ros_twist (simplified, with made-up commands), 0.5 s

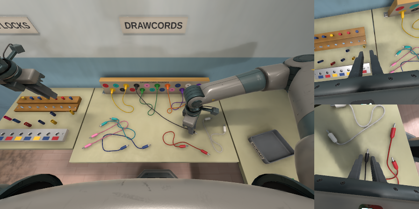R 393 -186 26, -10 -18 -98, -86 51 0, 26. L 482 486 206, 21 0 -98, 0 -100 0, 20. Base. Head 0 56. Camera 126 2 665, 56 0 -83, 0 -100 0

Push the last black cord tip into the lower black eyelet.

right_twist: {linear: {x: 0.000, y: 0.000, z: -0.008}, angular: {x: 0.00, y: 0.01, z: 0.00}}
right_gripper: {position: 0.000}
left_twist: {linear: {x: 0.000, y: 0.000, z: 0.000}, angular: {x: 0.00, y: 0.00, z: 0.00}}
left_gripper: {position: 0.020}
cmd_vel: {linear: {x: 0.000, y: 0.000}, angular: {z: 0.000}}
head: {pan: 0.00, tilt: 0.00}
